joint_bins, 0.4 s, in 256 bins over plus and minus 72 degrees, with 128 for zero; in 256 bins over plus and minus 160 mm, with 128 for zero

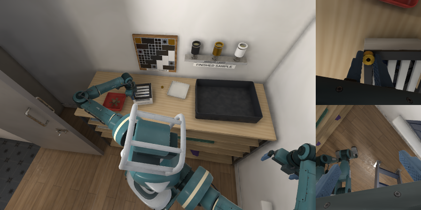R joints -2 115 17 100 118 -99 16, 362 -441 283, 0 0 -100, 0 -100 0, 110. L joints 50 109 -56 118 -82 81 -44, 287 484 106, 0 1 -100, 84 55 1, 20. Torso joints 381. Base. Camera -67 -175 1055, 37 41 -84, 66 -75 -7

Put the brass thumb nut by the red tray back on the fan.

128 128 128 128 128 128 128 255 131 127 126 127 128 130 37 0 128 128 128 128
